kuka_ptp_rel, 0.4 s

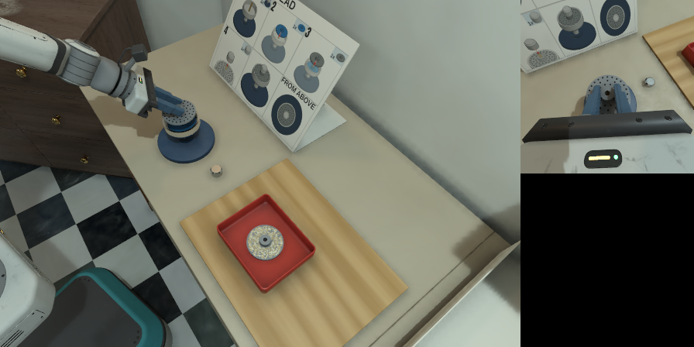R joints -3 18 122 -86 26 -66, 616 -69 128, 58 -41 -71, -58 -81 0, 23. Torso joints 405. Camera 279 -572 709, 44 33 -83, 61 -79 1

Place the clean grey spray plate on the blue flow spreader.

PTP_REL {A1 0.07, A2 1.12, A3 0.43, A4 -3.14, A5 -0.12, A6 3.45}
GRIP(0.0)
